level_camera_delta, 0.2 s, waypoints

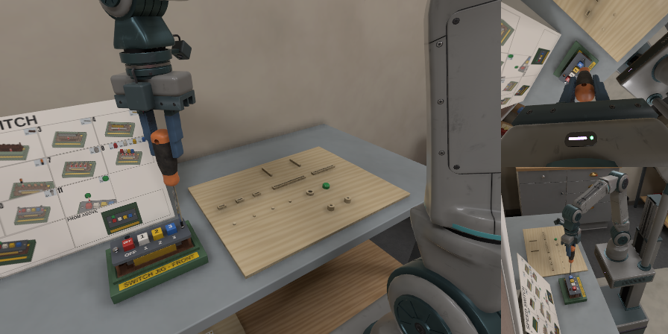R -149 189 405, 0 100 -2, 96 -1 -28, 31. Camera 1270, -2 49 87, 100 4 0

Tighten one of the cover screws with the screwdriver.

R504505498500607500491
